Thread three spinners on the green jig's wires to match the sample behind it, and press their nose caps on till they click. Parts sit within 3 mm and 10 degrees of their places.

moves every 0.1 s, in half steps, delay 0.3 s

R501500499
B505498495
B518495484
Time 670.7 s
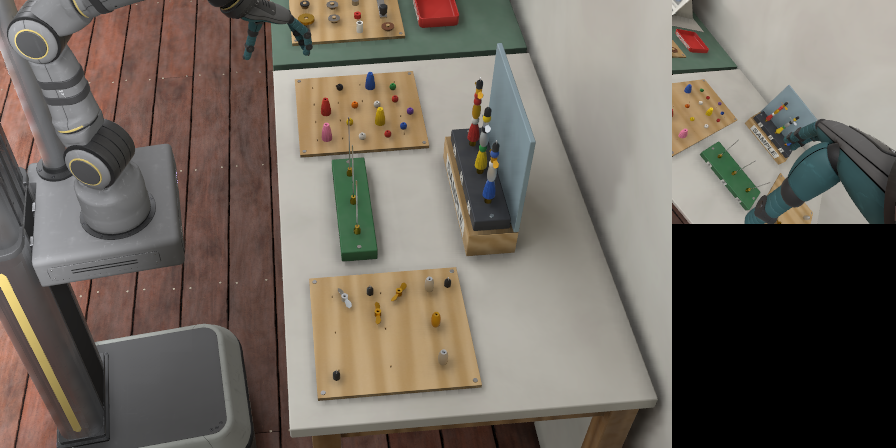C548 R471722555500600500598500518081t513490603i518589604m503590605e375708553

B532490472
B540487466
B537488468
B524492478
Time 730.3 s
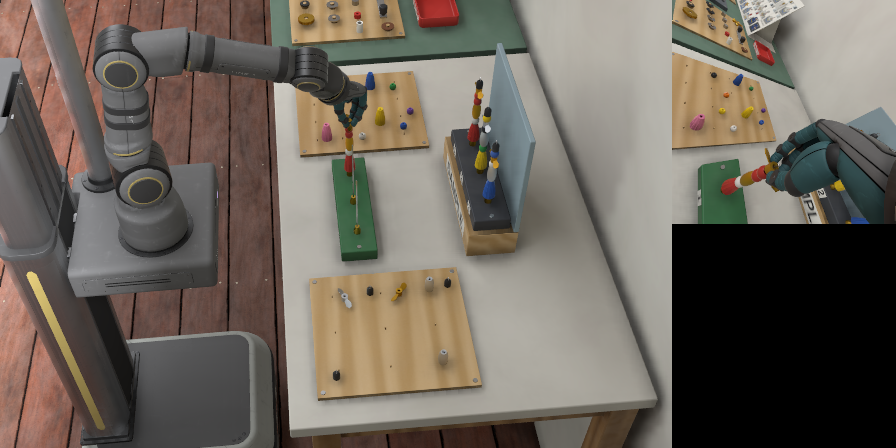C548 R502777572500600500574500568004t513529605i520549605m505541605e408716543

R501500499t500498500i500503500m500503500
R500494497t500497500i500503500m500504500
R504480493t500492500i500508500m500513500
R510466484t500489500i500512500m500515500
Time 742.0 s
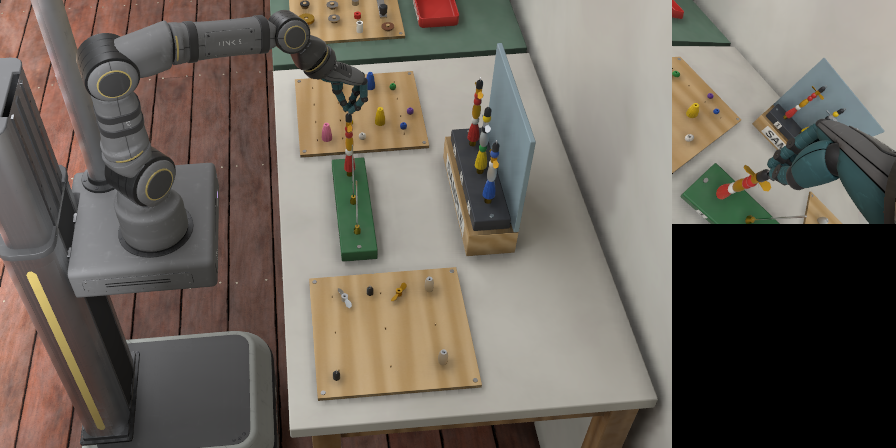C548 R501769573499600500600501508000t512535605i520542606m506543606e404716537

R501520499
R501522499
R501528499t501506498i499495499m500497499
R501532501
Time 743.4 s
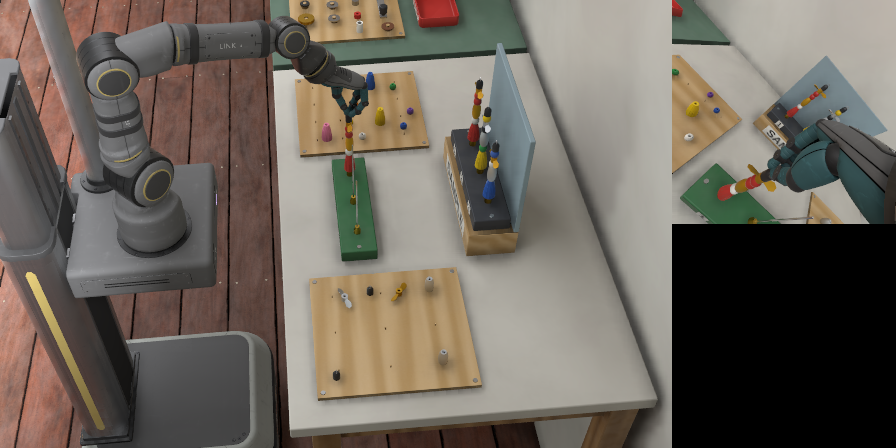C548 R502772573500600501600500507000t510534604i520542605m505544605e405716539

R538550604501488499500t502496500i499504499
R539562600501488499500
R537574594501488499500
R534582586501488499500t500501500
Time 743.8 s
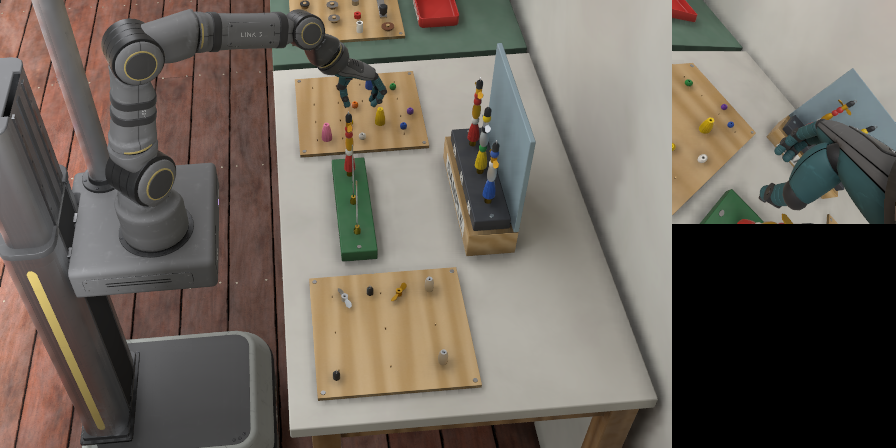C548 R508779589500600499599501512041t512511604i521564606m506565605e413717549

R531588577501488499500
R528588569501490499500
R520574553501492499500
R515554537500494500500
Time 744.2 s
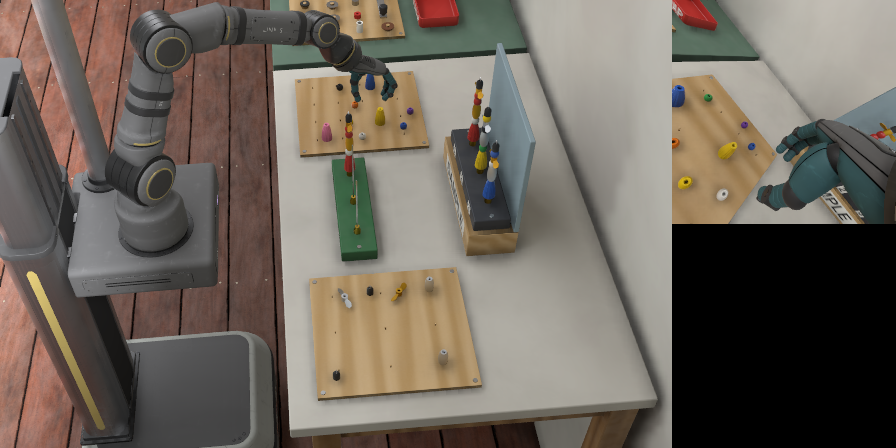C548 R514791606500600499598500519043t513511605i520566605m505566605e422721562

R507530518
hold
hold
hold
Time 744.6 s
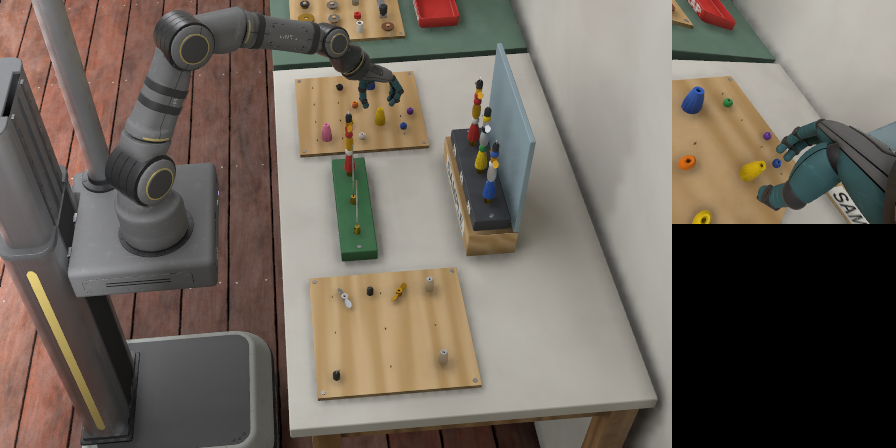C548 R517804616500600500597500524042t513512604i520567605m505566605e429728570

hold
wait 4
R501518501t500505500i500495500m500495500
R503536503
R503550503t500505500i500495500m500495500
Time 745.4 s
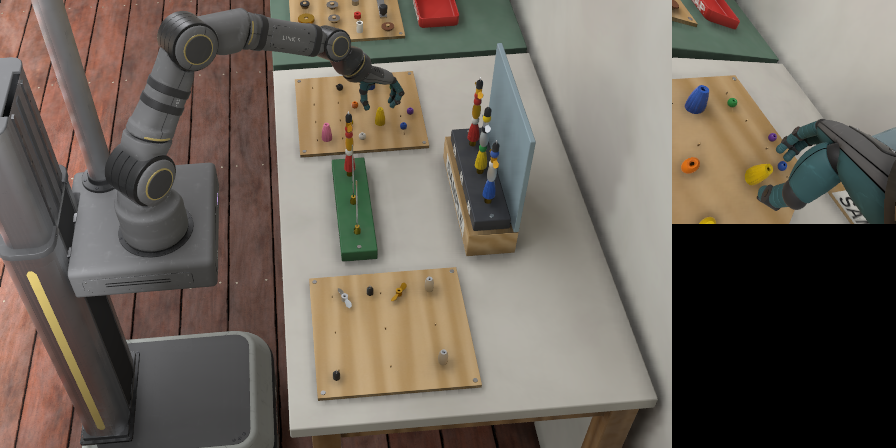C548 R518805617500600499597500524042t513512604i520567605m505566605e430729571

R501546501501500499500t500504500i500495500m500495500
R500532500t500504500i500495500m500495500
Rt499504500i500495500m500495500
Rt499504500i500495500m500495500
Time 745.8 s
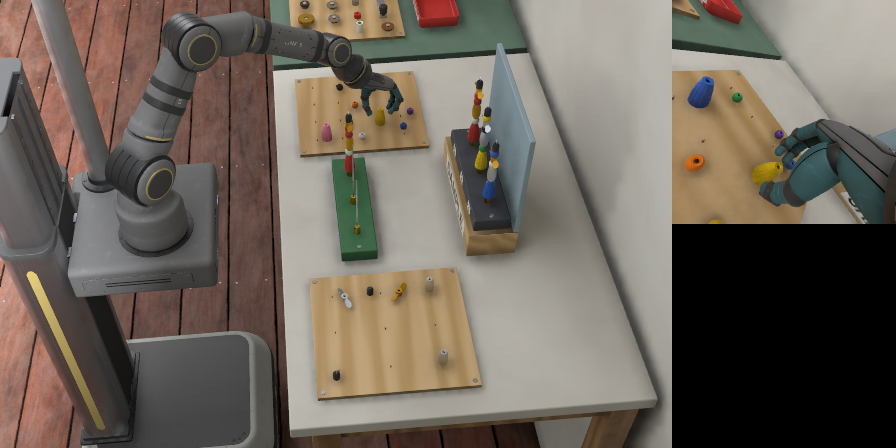C548 R518810618500600499597500524033t513516604i520562605m505562605e432730573

Rt500504500i500495500m500495500
Rt500505500i500495500m500495500
Rt500505500i500495500m500495500
Rt500505500i500495500m500495500
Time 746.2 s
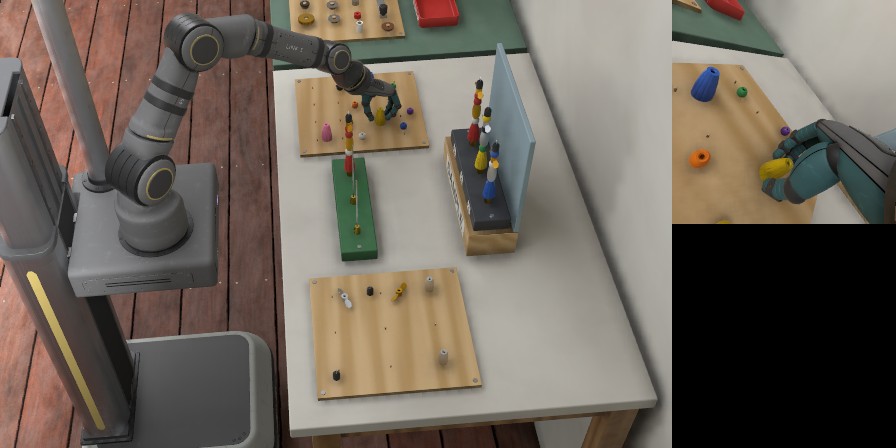C548 R518814618501600500597499524022t513521605i520555605m505555605e432731574

Rt500502499i499499499m500499499
Rt500504499i499499499m500499499
hold
hold
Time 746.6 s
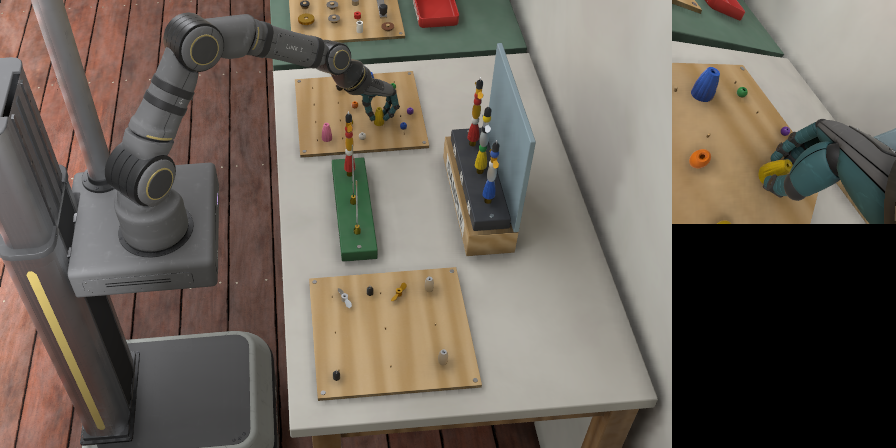C548 R518814618501600500597499524015t513523605i521551606m505551606e432731574

R500482497
R500460492
R495428473
R489404451
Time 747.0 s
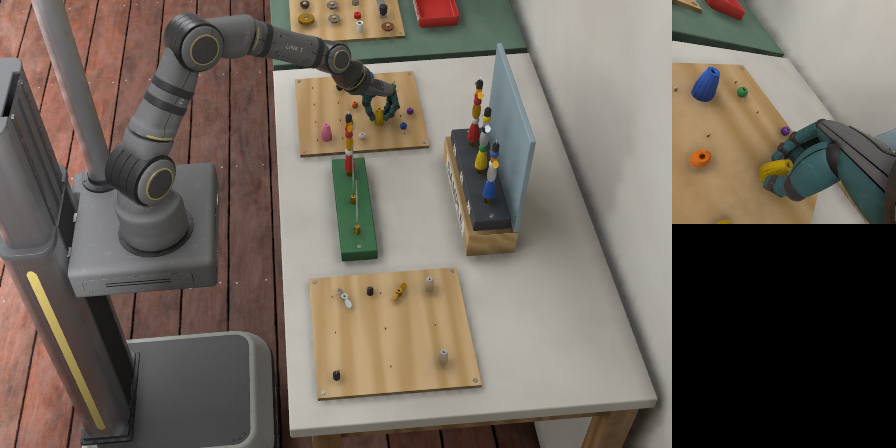C548 R518814618500600500597500524015t513524605i520552605m505551605e432731574

R484392431500498500500
R481388420500494500500
R479390413499488501500
R478392408499484501500
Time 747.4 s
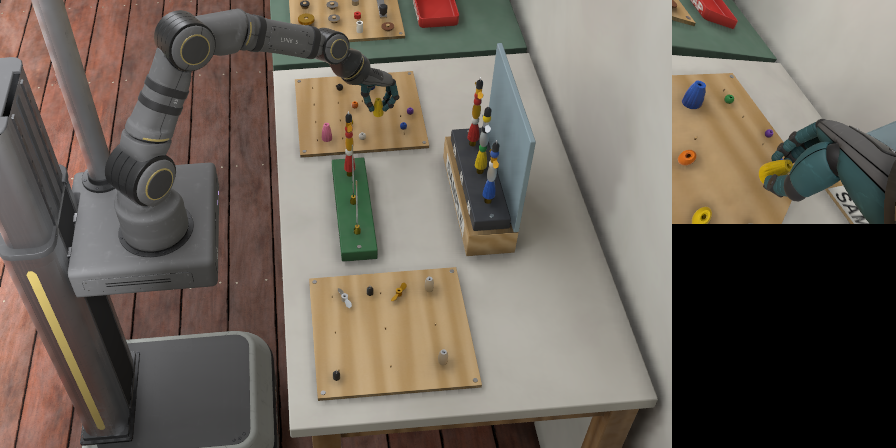C548 R517802613501600500597499524015t513524605i520552605m505551605e429727569

R476396404500486503500
R476400401501488501500
R475408394500496500500
R473416390500506500500
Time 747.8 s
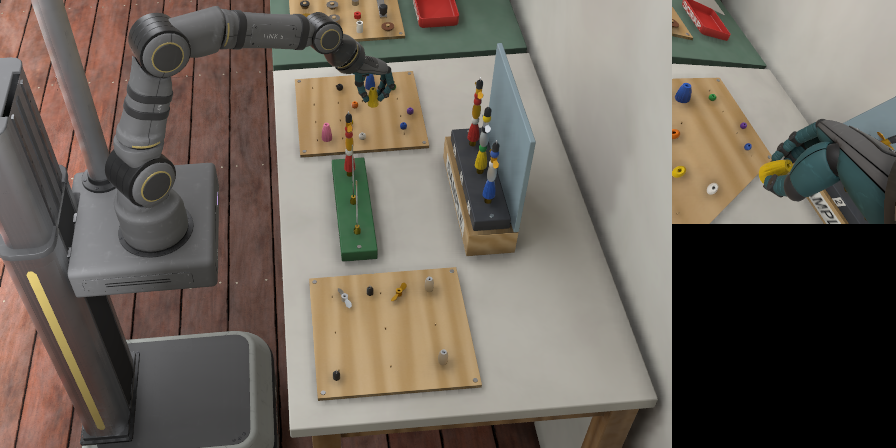C548 R513784599501600500595499531015t513524605i520552605m505551605e421720556

R470432382499520501500
R469452375499532501500
R469480369499538501500
R470506373500536500500
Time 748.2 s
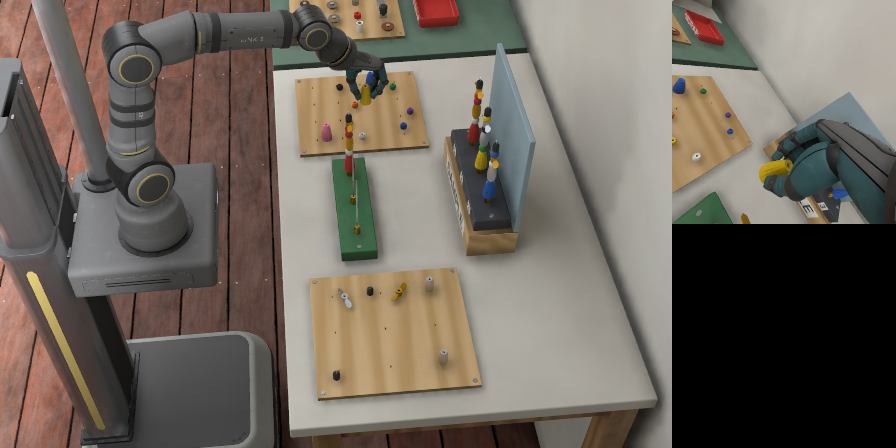C548 R509768581501600500595499532015t513524605i520552605m505551605e412716546

R476522398500526500500
R484528425500516500500
R492520459
hold
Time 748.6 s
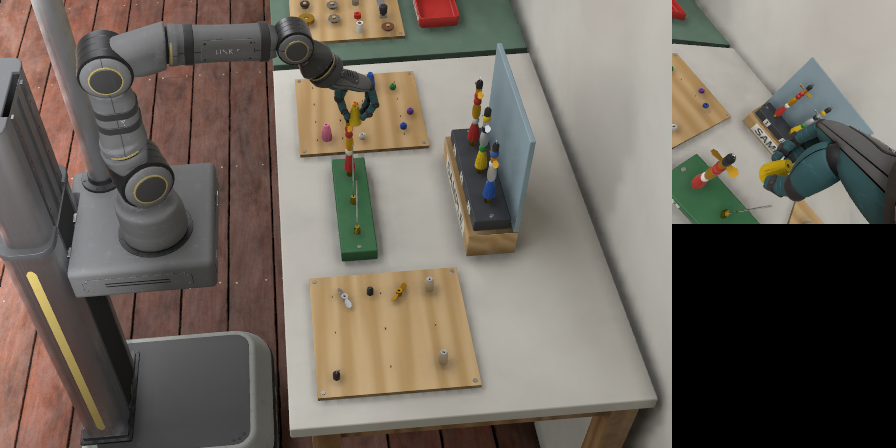C548 R504765560501600500599499512015t513524605i520552605m505551605e402716539

R500504494499502501500
hold
hold
hold
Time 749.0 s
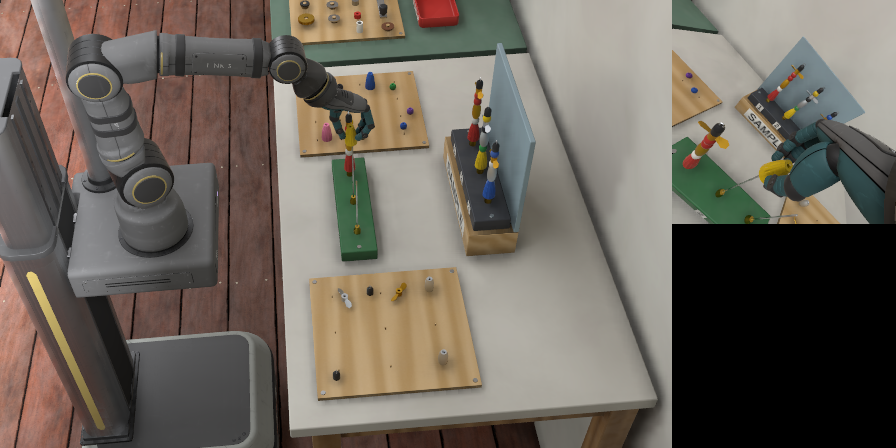C548 R502768552501600500600499508015t513524605i520552605m505551605e398716537

R503506500
R506516500
R504532499
R504544499503500500500
R501554496513500501500
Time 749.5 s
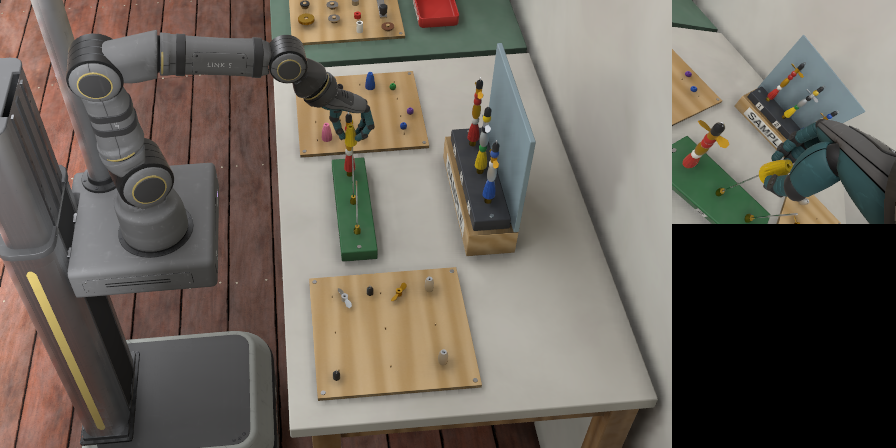C548 R502769552500600500600500507015t513524605i520552605m505551605e399716537

R503558494523500503500
R501560493534500502500e515500487
R501560493541498504500
R501560493542500502500
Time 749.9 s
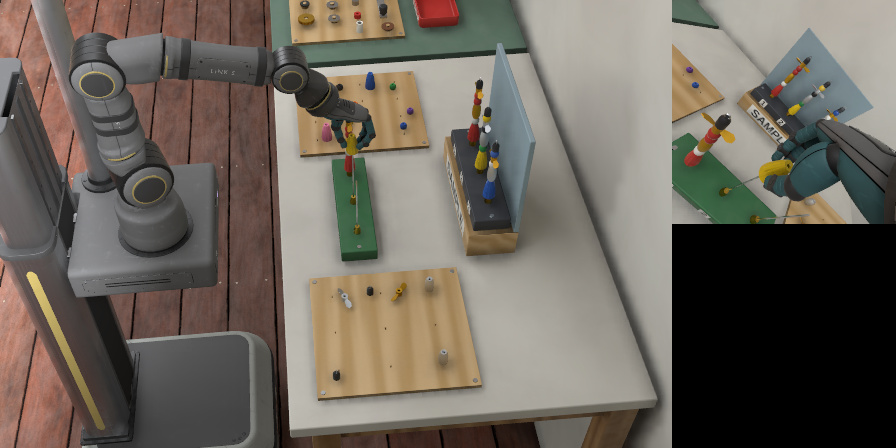C548 R502775552500600502600500507015t513524605i520552605m505551605e400716538

R501564493540500502500
R501576496527500501500
R501588499514500500500
R501586499
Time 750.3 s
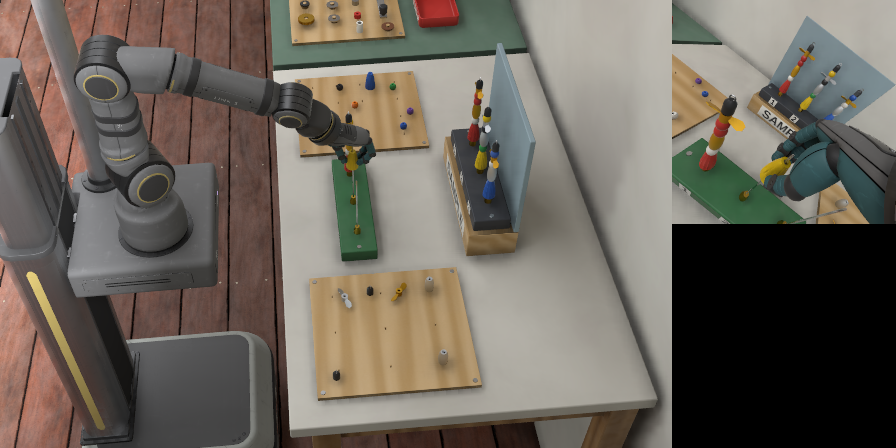C548 R502785552498597523600500508015t513524605i520552605m505551605e403716536

R501570499
R503542497
R501520499
hold
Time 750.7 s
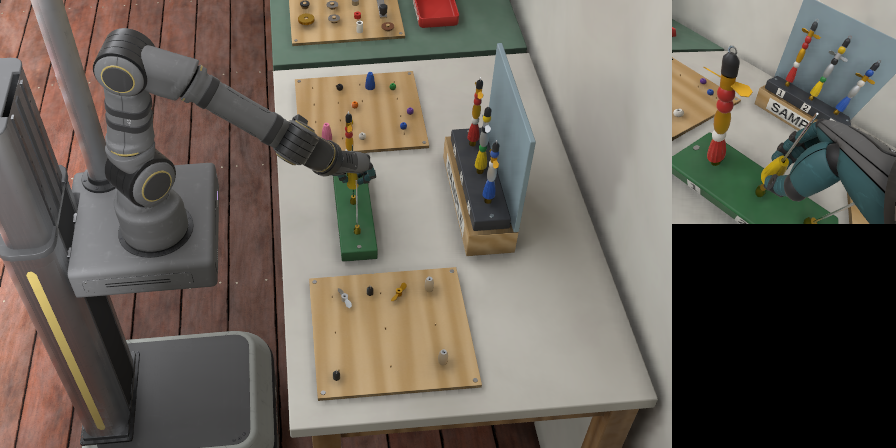C548 R502797552497594534600500508015t512524605i520552605m505552605e411716541

hold
hold
hold
hold
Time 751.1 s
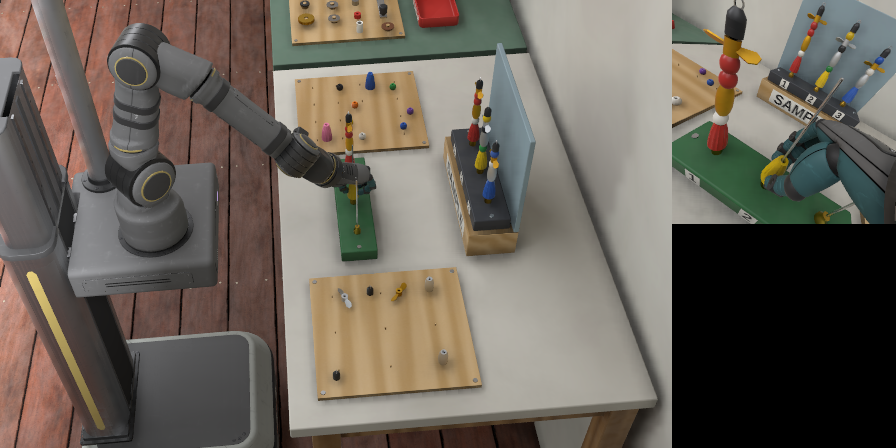C548 R503805552498594534600500508015t512524605i520552605m505551605e415717545

hold
R501500501
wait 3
R500500500t501503499i500499500
R500502500t500501500m500499500
Rt500499500i500501500m500501500
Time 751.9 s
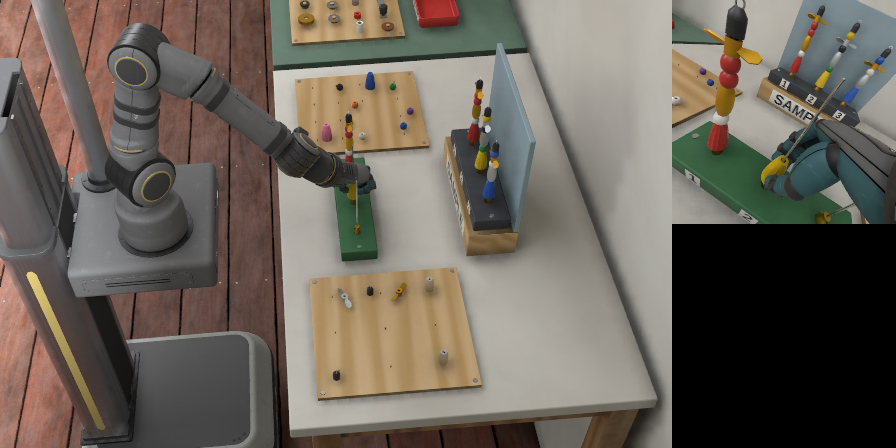C548 R503805552498594534600500508015t512524605i520552605m505551605e415717545

Rm500502500
Rt500498500i500503500m500502500
R501494499t500497500i500503500m500503500
R501478499t500494500i500506500m500507500
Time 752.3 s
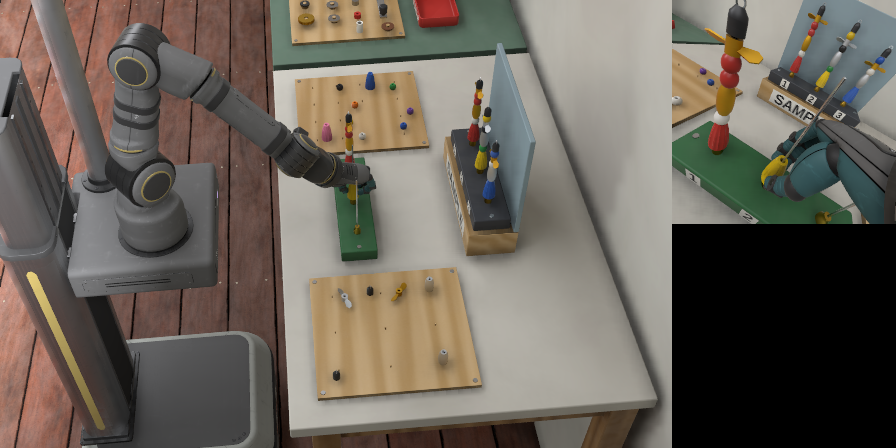C548 R503805552498594534600500508016t512523605i520552605m505552606e415717545

R501456499t500493500i500509500m500510500
R500422500
R500392500t501497500
R501368504497498500500
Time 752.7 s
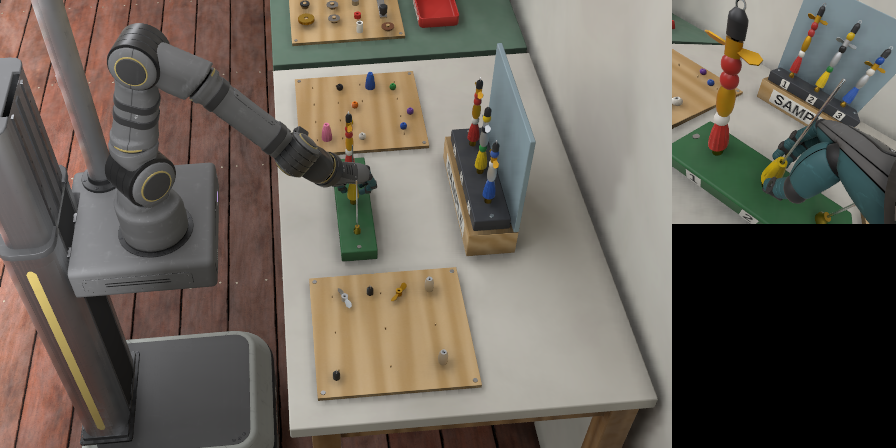C548 R503804552498594534600500508021t512521605i520555605m505554605e415717544

R506362511493494499500
R512372537491492497500
R518390565489492497500
R525420597489498497500
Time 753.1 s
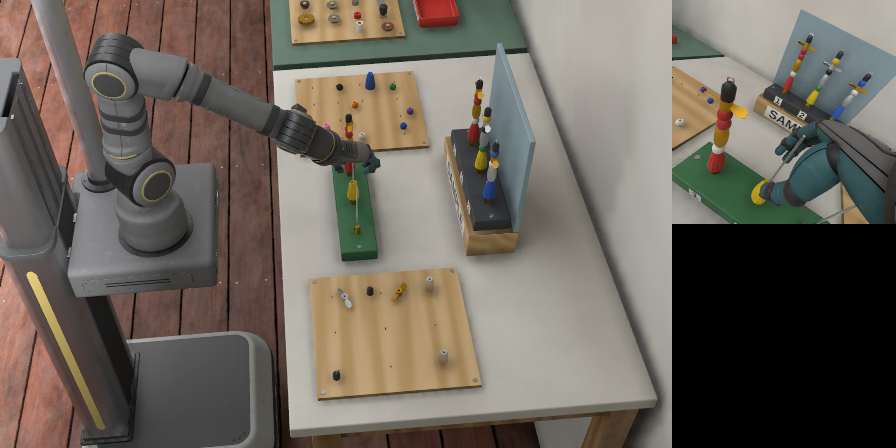C548 R503788553498594534600500508036t513515605i520563605m505564606e405716536

R531448620489504497500
R536480633490508499500
R536504635490508499500
R534526634490506499500
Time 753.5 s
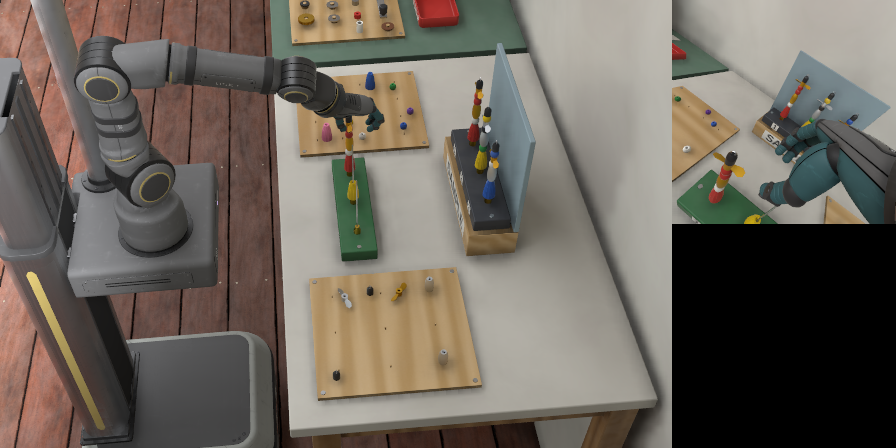C548 R505769562498596528599499512036t513515605i520563605m505564606e403716536

R533542633489504497500
R534554628490496496500
R533564624490490499500
R531570620490480499500
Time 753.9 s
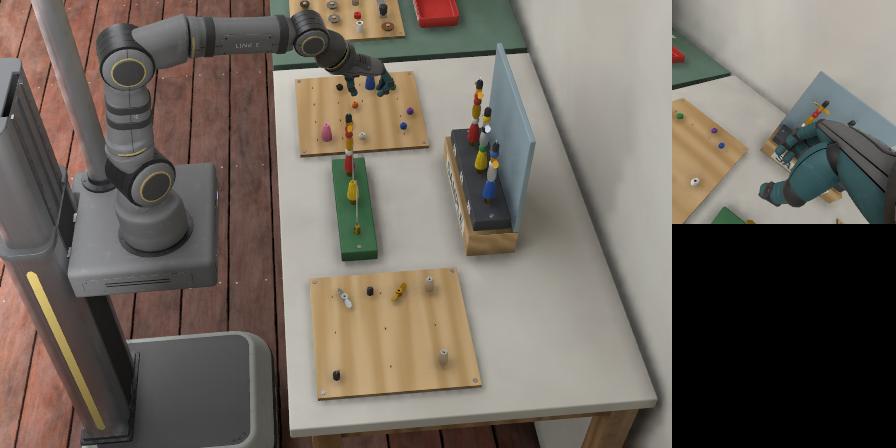C548 R511767584499598521600499508036t513515605i520563605m505564606e411716545

R531576617490476499500
R531580614489470497500
R530582613490466496500e560556573
R528586609490464496500
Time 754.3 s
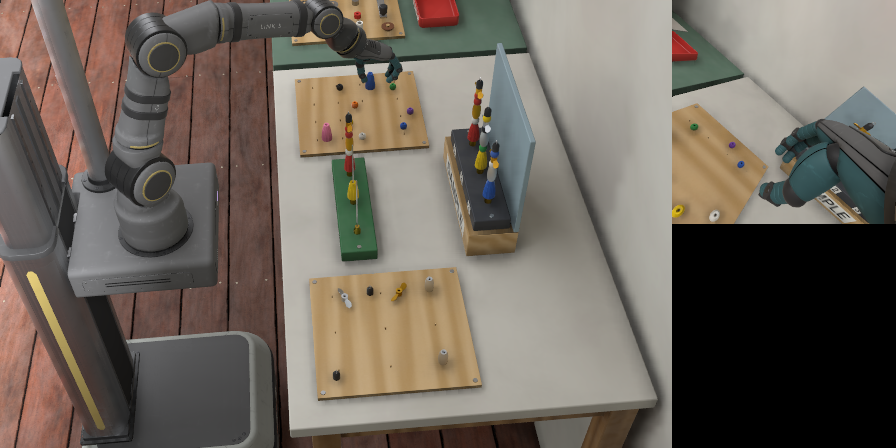C548 R515776603500599516599499511036t513515605i520563605m505564606e421720557

R527586607490466496500
R528588606489468497500
R528586600491472497500
R524572582491480497500
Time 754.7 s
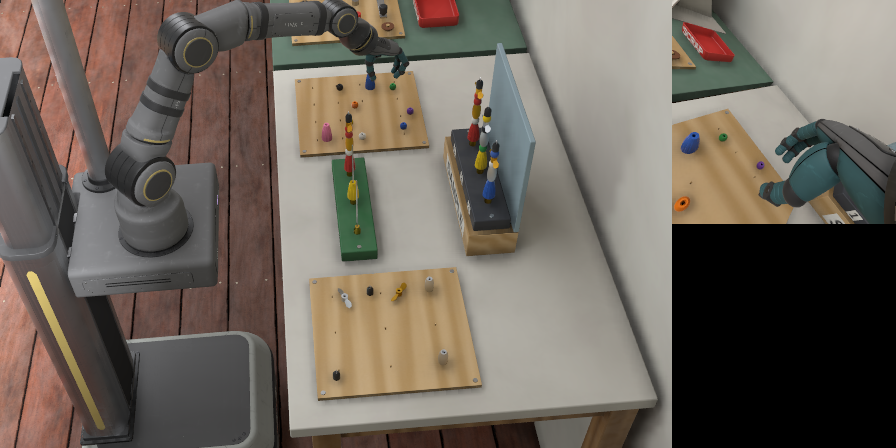C548 R521791625499600508595499531036t513515605i520563605m505564606e432729570

R516552558494486497500
R507528532
hold
R501502504
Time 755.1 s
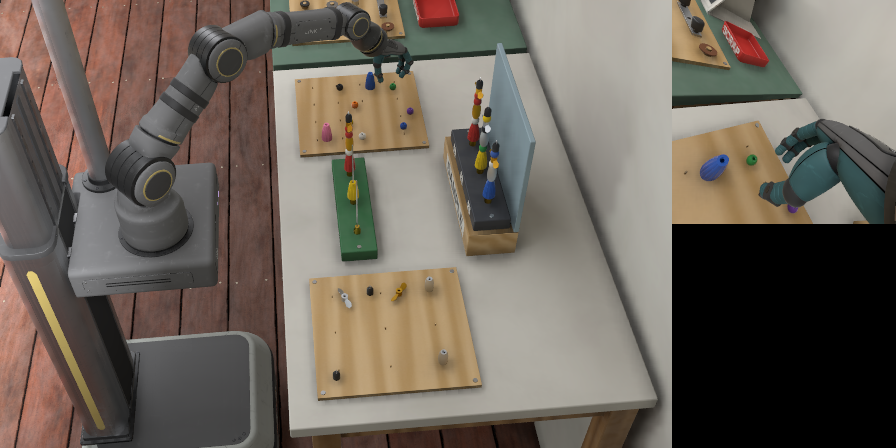C548 R525806642499600501589500546036t513515605i520563605m505564606e442744580

hold
hold
hold
hold
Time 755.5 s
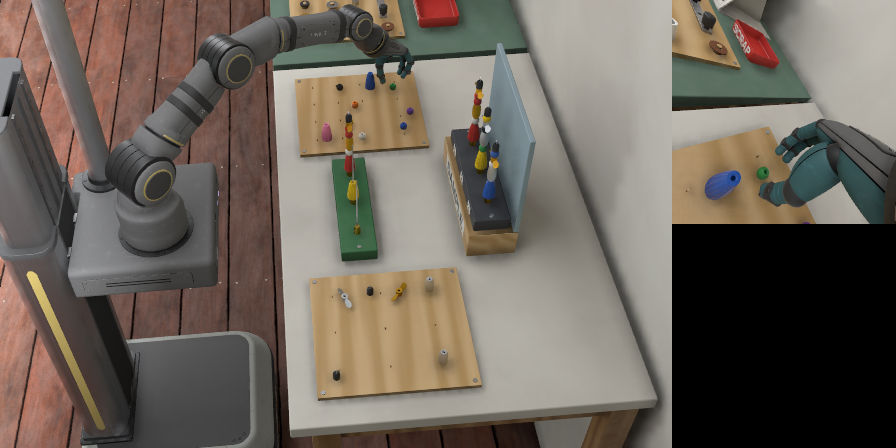C548 R526810646500600500587500549036t513515605i520563605m505564606e444749583

R500498497
R501496496
hold
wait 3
R500514500t500507500i500495500m500494500
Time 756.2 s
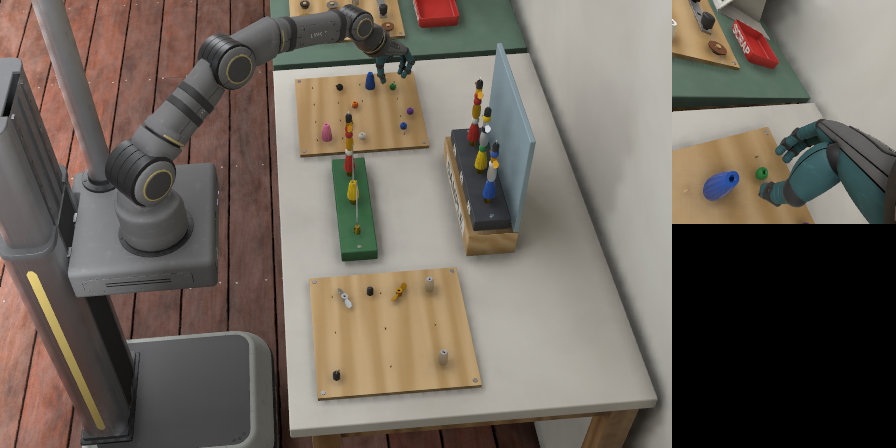C548 R526809646500600500587500549036t513515605i520563605m505564606e444749583

R499528501
R499538501t500507500i500495500m500494500
R500534500t500506500i500495500m500494500
R501524499t500505500i500495500m500494500
Rt500505500i500494500m500494500
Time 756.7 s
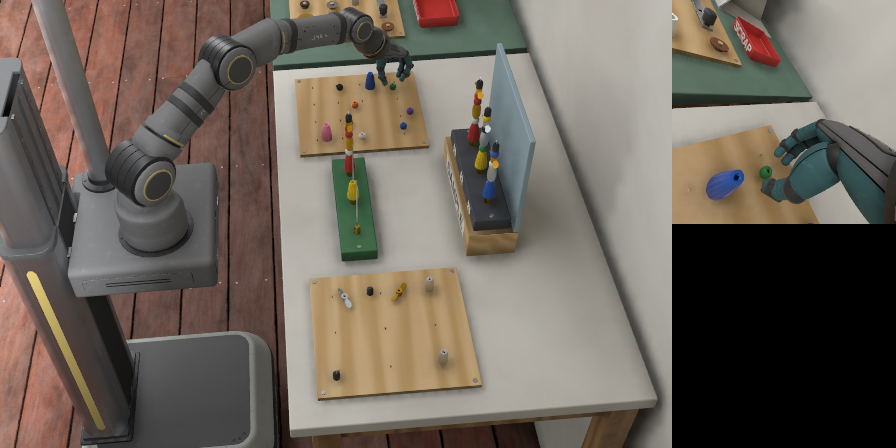C548 R526811646500600500587500549028t513519605i520560605m505560606e444750583

Rt500505500i500494500m500494500
Rt500505500i500494500m500494500
R499498499t500506500i500494500m500494500
Rt500501499m500499499
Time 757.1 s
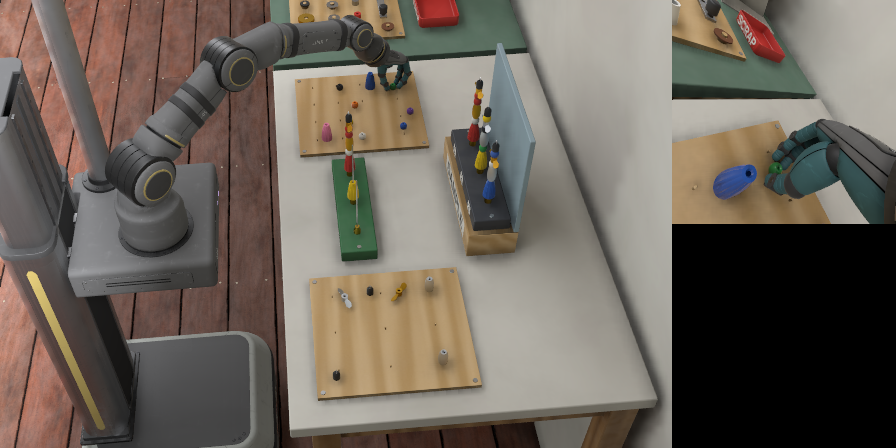C548 R526816647500600500587500549014t513526605i520553606m505552606e445751584

Rt500505498i499498499m500498498
Ri499499499
hold
hold
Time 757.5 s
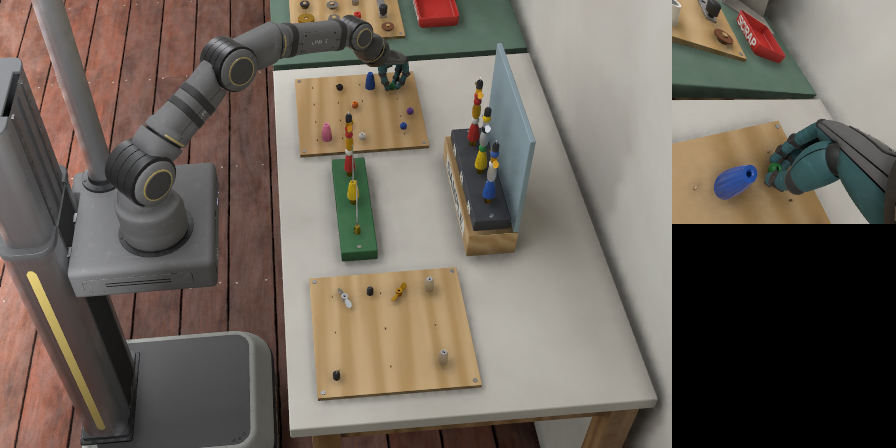C548 R526816647500600500587500549009t513527605i521549606m505549606e445751584

R501480496
R498460490500502500500
R493430468500506500500
R485412441500512500500
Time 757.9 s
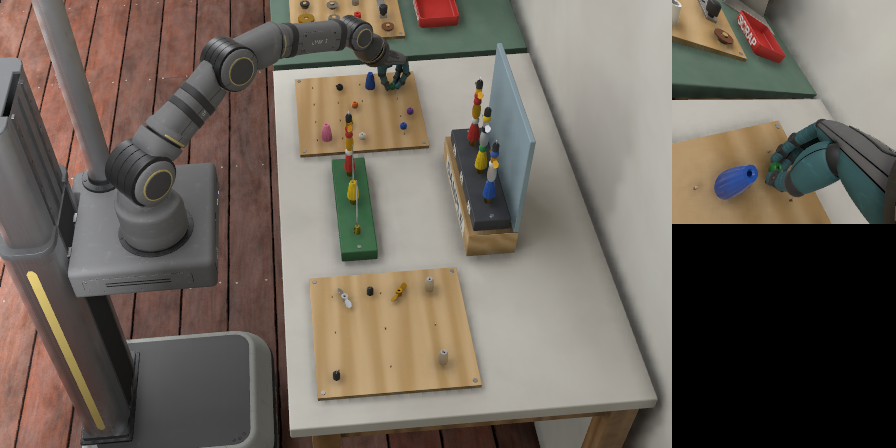C548 R526816647500600500587500549009t513528605i520550606m505549605e445751584

R479402415501514501500
R475402400501516501500
R472406394500516500500
R472410391500516500500
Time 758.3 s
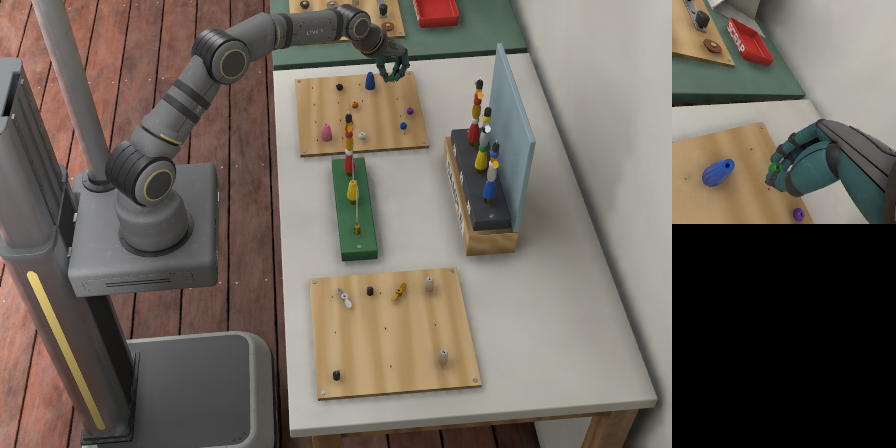C548 R525805641500600500589500545009t513528605i520550606m505549605e442745581

R472412389499516501500
R472416386499516501500
R470420382499516501500
R469424380499516501500
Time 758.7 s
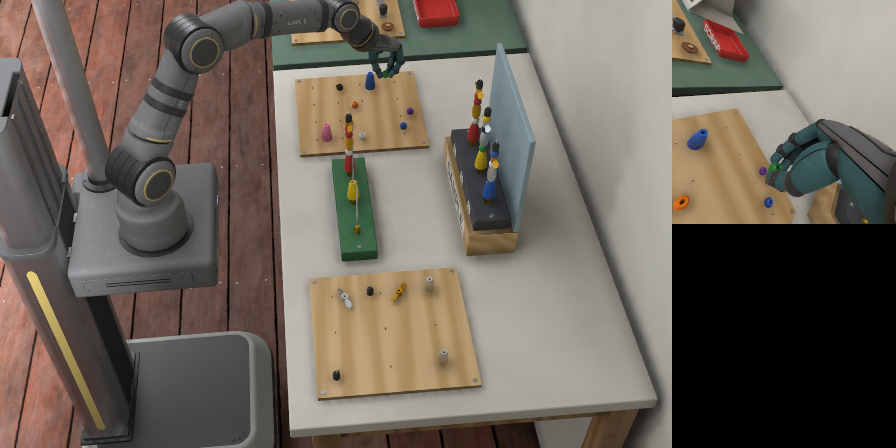C548 R520789624501600501593499537009t513528605i520550606m505549605e433730571

R469430377499516501500
R469436375499516501500
R467448370500516500500
R466458366500516500500
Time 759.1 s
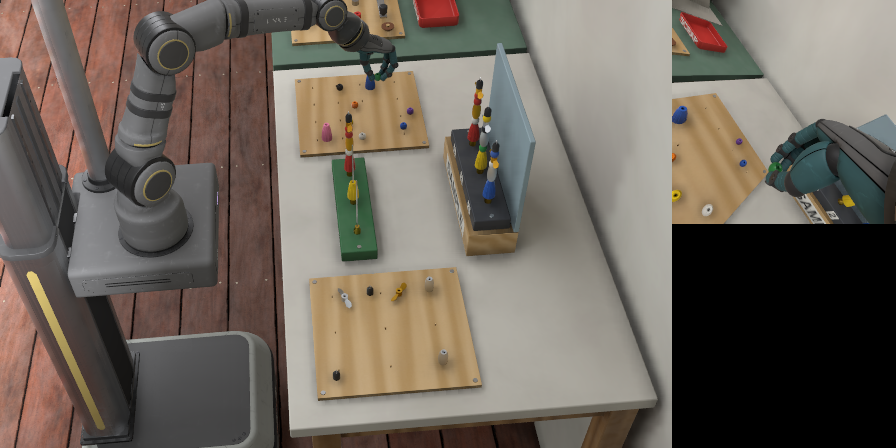C548 R515776604500600500596500528009t513528605i520550606m505549605e423721559

R466472363499516501500
R466486363499516501500
R466504366499516501500
R466518372500514500500
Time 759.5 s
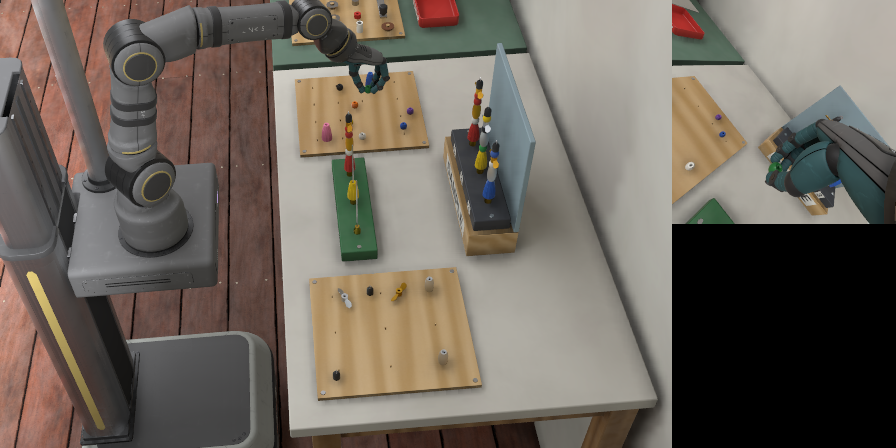C548 R510768585501600501598499520009t513528605i520550606m505549605e413716547

R472526394499512501500
R482526424499508501500
R491518458
hold
